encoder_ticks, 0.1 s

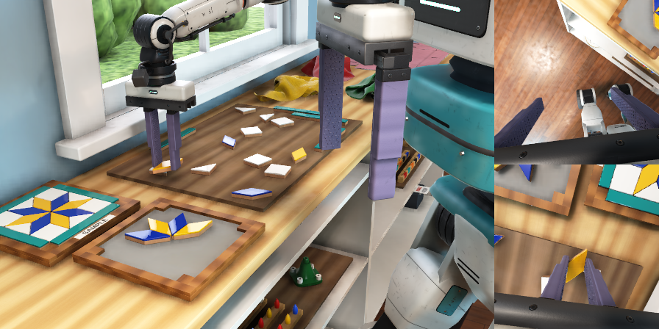R joints 86 55 -100 84 -91 77 -26, 506 -358 54, 0 0 -100, 82 -57 0, 30. L joints 102 49 -80 125 108 -101 78, 340 180 252, 0 0 -100, 0 -100 0, 128. Torso joints 336. Base. Camera 571 701 485, -20 -90 -39, -97 22 -2
3029,2674,906,3008,1013,2920,1757,30,3212,2609,1133,3473,3274,903,2938,128,336,0,0,2048

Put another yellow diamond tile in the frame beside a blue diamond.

3016,2601,922,3002,1006,2924,1842,24,3209,2611,1132,3474,3271,906,2938,128,337,0,0,2048
